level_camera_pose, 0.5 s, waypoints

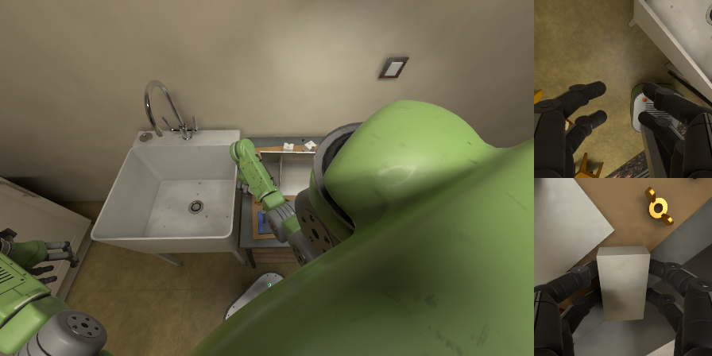R -74 804 459, 6 100 -4, -62 0 -78, 45, tips 18 -30 147, 18 31 147, -18 31 147, -18 -31 147. L -591 611 90, 0 100 0, 73 0 68, 38, tips 18 28 146, 18 -26 146, -18 -26 147, -18 26 146. Base. Camera 835, 0 84 54, 100 0 0
R482701365506600496438500422045t500500500i500500500m500500500r500500500 L352653272500600500573500568038t500500500i500500500m500500500r500500500 B500500500

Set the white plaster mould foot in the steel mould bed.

R482701365505600496438500422026t500530487i500458481m500458481r500542481 L352653272500600500573500568102t500532500i500466500m500467500r500533500
